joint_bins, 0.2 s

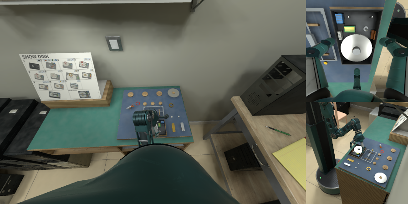R joints -20 2 134 -25 -102 -153, 384 59 918, 0 0 -100, -94 35 0, 122, tips 0 -70 152, 61 35 152, -59 34 152. Torso joints 690. Base. Head 7 54. Camera 103 9 1576, 58 7 -81, 12 -99 0

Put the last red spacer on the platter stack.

128 129 129 128 126 127 178 128 138 128 119 123 128 136 123 128 128 128 128 128 128 128
